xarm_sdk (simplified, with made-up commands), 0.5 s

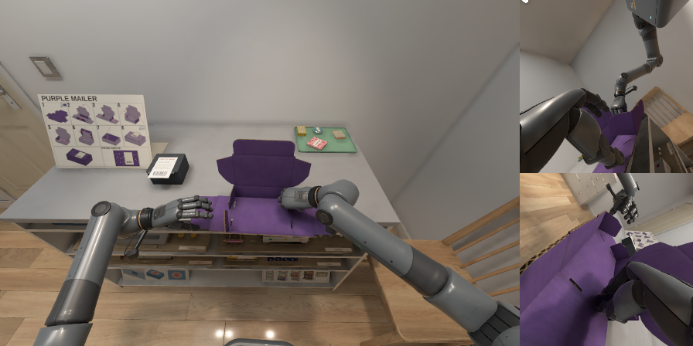R 542 -75 871, 45 5 -89, 9 99 10, 0, tips 17 37 124, 24 50 125, 6 52 123, -13 51 121. L 446 202 913, 25 -77 -58, -9 58 -81, 75, tips 17 -1 124, 28 -92 125, 6 -93 125, -17 -93 121. Base. Camera 125 4 1450, 71 4 -71, 5 -100 0
right.set_servo_cartesian([541.7, -74.8, 871.5, 173.4, 26.1, 171.7])
right.set_gripper_position(0)
right.move_thumb(16.5, 37.2, 123.5)
right.move_index(23.8, 50.3, 124.7)
right.move_middle(5.6, 51.7, 122.8)
right.move_ring(-12.9, 50.8, 121.1)
left.set_servo_cartesian([445.5, 202.3, 912.8, -125.8, 4.5, -165.4])
left.set_gripper_position(663)
left.move_thumb(17.2, -1.1, 123.6)
left.move_index(27.7, -92.1, 124.9)
left.move_middle(5.6, -92.7, 124.5)
left.move_ring(-16.7, -92.7, 121.1)
base.move(0.0, 0.0, 0.0)

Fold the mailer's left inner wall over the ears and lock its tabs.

right.set_servo_cartesian([542.6, -76.9, 851.3, 174.5, 25.1, 172.1])
right.move_thumb(20.2, 64.1, 111.9)
right.move_index(22.9, 34.1, 117.3)
right.move_middle(5.6, 48.9, 121.1)
right.move_ring(-13.0, 47.7, 119.5)
left.set_servo_cartesian([411.0, 288.9, 828.3, -119.6, 8.6, -163.8])
left.set_gripper_position(665)
left.move_thumb(17.7, -1.8, 123.5)
left.move_index(27.8, -93.1, 124.7)
left.move_middle(5.6, -92.3, 124.5)
left.move_ring(-16.6, -92.9, 121.1)
